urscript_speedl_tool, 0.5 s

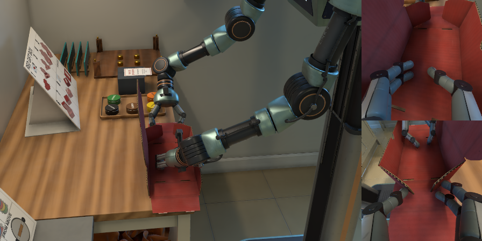R -43 802 1337, 7 64 -76, -100 0 -9, 59, tips 0 -35 145, 12 46 147, -12 35 146. L -34 813 1142, -31 67 68, 95 18 26, 27, tips 0 20 144, 12 -24 146, -12 -24 145. Base. Camera 834, 0 50 87, 100 0 0

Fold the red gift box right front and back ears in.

speedl(in_tool([0.000, 0.000, 0.000, 0.00, 0.00, 0.00]), a=5) # right
rq_move(166) # right
set_thumb([0.000, 0.011, -0.001]) # right
set_index([0.000, -0.010, -0.002]) # right
set_middle([0.000, -0.010, 0.000]) # right
speedl(in_tool([0.000, 0.000, 0.000, 0.00, 0.00, 0.00]), a=5) # left
rq_move(190) # left
set_thumb([0.000, 0.000, 0.000]) # left
set_index([0.000, 0.000, 0.000]) # left
set_middle([0.000, 0.000, 0.000]) # left
set_base([0.000, 0.000, 0.000])
